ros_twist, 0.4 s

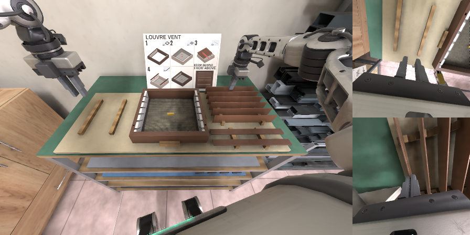R 552 -471 70, 0 0 -100, -96 28 0, 2. L 522 194 200, 0 0 -100, -29 -96 0, 20. Base. Head -17 49. Camera 115 -23 441, 63 -19 -75, -29 -96 0

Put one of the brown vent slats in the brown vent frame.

right_twist: {linear: {x: -0.004, y: 0.038, z: 0.137}, angular: {x: -0.02, y: -0.07, z: 0.00}}
right_gripper: {position: 0.000}
left_twist: {linear: {x: 0.000, y: 0.000, z: 0.000}, angular: {x: 0.00, y: 0.00, z: 0.00}}
left_gripper: {position: 0.020}
cmd_vel: {linear: {x: 0.000, y: 0.000}, angular: {z: 0.000}}
head: {pan: 0.00, tilt: 0.00}
